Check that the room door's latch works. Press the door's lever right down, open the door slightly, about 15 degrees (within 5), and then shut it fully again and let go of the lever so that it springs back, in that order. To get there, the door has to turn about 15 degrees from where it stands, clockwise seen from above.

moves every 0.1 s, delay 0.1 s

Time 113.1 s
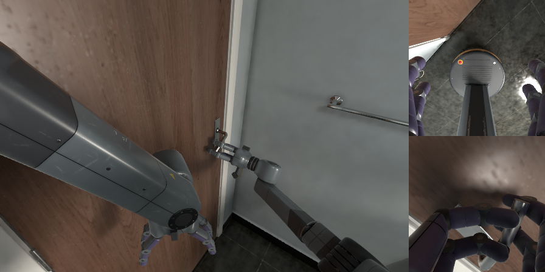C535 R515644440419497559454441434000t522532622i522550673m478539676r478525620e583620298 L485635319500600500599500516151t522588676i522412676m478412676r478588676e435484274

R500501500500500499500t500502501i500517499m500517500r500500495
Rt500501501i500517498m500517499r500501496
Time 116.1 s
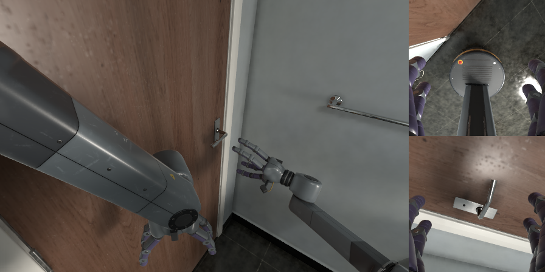C535 R540637412419499559480406471151t522412676i522588676m478588676r478413676e616618270 L485635319500600500599500516151t522588676i522412676m478412676r478588676e435484274

done
